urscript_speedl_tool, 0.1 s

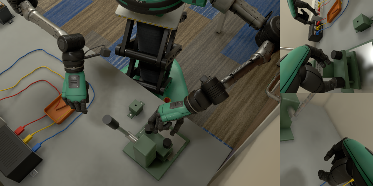R -216 802 407, 0 100 -7, 0 -7 -100, 14, tips 15 27 124, 15 67 125, 6 44 74, -9 40 66, -21 39 59. L 47 819 320, -19 88 -44, 97 9 -23, 38, tips 15 -21 124, 24 -73 125, 6 -73 125, -10 -40 66, -22 -40 59. Base. Camera 958, -4 87 49, 100 4 0

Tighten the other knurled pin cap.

speedl(in_tool([0.000, 0.000, 0.000, 0.00, 0.00, 0.00]), a=5) # right
rq_move(219) # right
set_thumb([0.000, 0.000, 0.000]) # right
set_index([0.000, 0.000, 0.000]) # right
set_middle([0.000, 0.000, 0.000]) # right
set_ring([0.000, 0.000, 0.000]) # right
set_little([0.000, 0.000, 0.000]) # right
speedl(in_tool([-0.063, 0.026, 0.029, -0.35, -0.10, -0.65]), a=5) # left
rq_move(155) # left
set_thumb([0.000, 0.000, 0.000]) # left
set_index([0.000, 0.000, 0.000]) # left
set_middle([0.000, 0.000, 0.000]) # left
set_ring([0.000, 0.000, 0.000]) # left
set_little([0.000, 0.000, 0.000]) # left
set_base([0.000, 0.000, 0.00])
